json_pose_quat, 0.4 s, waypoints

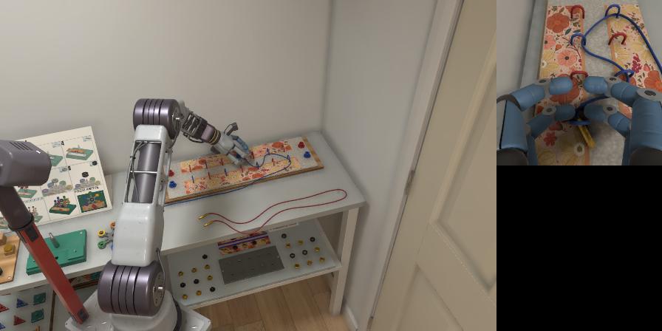R 1021 146 38, 50 -50 -70, -70 -72 2, 11, tips 18 -14 130, 18 12 130, -18 13 129, -18 -13 130. Camera -12 -548 1082, 62 41 -66, 51 -86 -5
{"arm": {"position": [1.021, 0.146, 0.038], "rotation": [0.151, 0.856, -0.345, 0.353], "gripper": 0.011, "thumb": [0.018, -0.014, 0.130], "index": [0.018, 0.012, 0.130], "middle": [-0.018, 0.013, 0.129], "ring": [-0.018, -0.013, 0.130]}}

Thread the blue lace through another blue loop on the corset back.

{"arm": {"position": [1.019, 0.148, 0.058], "gripper": 0.016, "thumb": [0.018, -0.016, 0.131], "index": [0.018, 0.016, 0.131], "middle": [-0.018, 0.016, 0.130], "ring": [-0.018, -0.016, 0.130]}}
